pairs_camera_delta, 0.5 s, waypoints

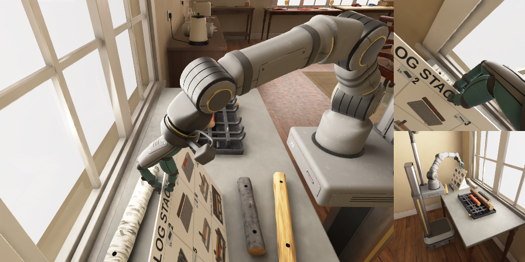R -64 107 429, 14 82 55, -99 9 11, 4, tips 13 28 105, 18 44 106, 4 45 105. Base. Camera 1373, -1 -83 -56

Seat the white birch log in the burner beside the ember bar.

position x=-12 y=-41 z=-26 rotation rx=+0.3 ry=-4.5 rz=+6.2 grip=+46 thumb thumb_x=-1 thumb_y=-23 thumb_z=+0 index index_x=+0 index_y=+27 index_z=-1 middle middle_x=+0 middle_y=+26 middle_z=+0 | base forward=+0 left=+0 turn_left=+0.0
